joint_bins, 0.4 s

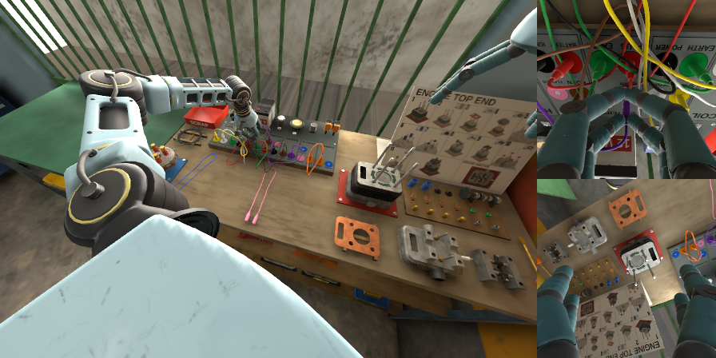R joints 126 -11 -127 25 -36 107 122, 548 -25 1226, 0 0 -100, 0 100 0, 112, tips 19 -66 131, 19 66 131, -19 66 131, -19 -66 131. L joints 100 78 -118 86 -96 57 127, 505 515 892, 27 10 -96, -43 90 -3, 0, tips 18 4 130, 19 -8 130, -19 -9 131, -19 9 131. Torso joints 708. Base. Head 43 54. Camera 108 52 1399, 43 40 -81, 68 -74 0

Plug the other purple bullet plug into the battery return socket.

128 128 128 128 128 128 128 255 128 128 128 128 128 128 128 128 128 128 128 128 125 126 126 124 132 124 126 0 128 128 128 128 128 128 128 128 128 128 128 128 128 128 128 128 128 128
